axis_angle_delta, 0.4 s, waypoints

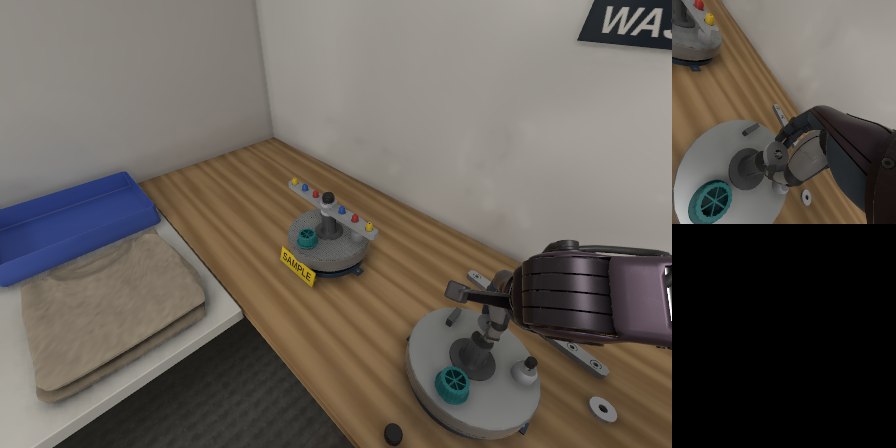R 443 -17 167, 0 0 -100, 100 9 0, 30, tips 13 14 104, 20 57 106, 5 57 105, -9 35 47, -18 35 42. Base. Camera 124 43 539, 66 40 -63, 52 -85 0

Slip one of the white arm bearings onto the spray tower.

position: 0.0 -0.1 -0.3; gripper: 1.6; thumb: 0.0 1.0 -0.1; index: -0.1 -0.5 -0.1; middle: 0.0 -0.4 -0.2; ring: 0.0 0.0 0.0; little: 0.0 0.0 0.0
